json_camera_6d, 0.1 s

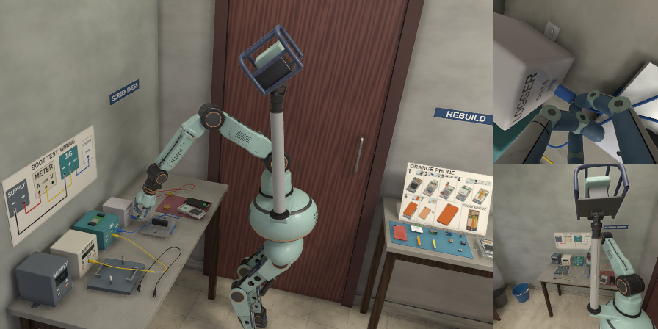R -504 244 2083, -44 81 39, 87 49 -3, 11, tips 0 25 108, 7 4 141, -6 3 141. Base. Camera 2006, 8 -90 -43
{"arm": {"position": [-0.504, 0.244, 2.083], "rotation": [0.211, -0.327, 0.921, 0.873, 0.487, -0.027], "gripper": 0.011, "thumb": [0.000, 0.025, 0.108], "index": [0.007, 0.004, 0.141], "middle": [-0.006, 0.003, 0.141]}, "base": [0.000, 0.000, 0.000]}

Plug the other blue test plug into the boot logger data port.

{"arm": {"position": [-0.506, 0.243, 2.083], "rotation": [0.211, -0.325, 0.922, 0.872, 0.490, -0.027], "gripper": 0.007, "thumb": [0.000, 0.025, 0.109], "index": [-0.004, -0.001, 0.134], "middle": [0.005, -0.002, 0.134]}, "base": [0.000, 0.000, 0.000]}
